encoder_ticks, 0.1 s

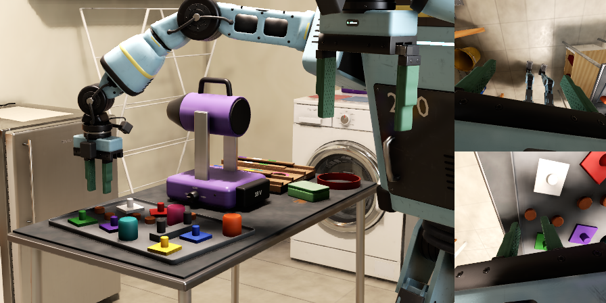R joints -54 131 -12 55 -6 48 111, 413 -689 67, 0 0 -100, -38 92 0, 36. L joints 109 33 -68 83 -90 115 -130, 526 215 360, 0 0 -100, 0 -100 0, 110. Torso joints 483. Base. Camera 1165 781 483, -60 -78 -20, -79 61 0
1439,3540,1913,2679,1985,2596,3316,36,3292,2426,1280,2992,1024,3351,574,110,483,0,0,2048

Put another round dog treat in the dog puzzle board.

1386,3537,1944,2648,1998,2592,3309,36,3292,2425,1280,2991,1024,3351,574,110,483,0,0,2048
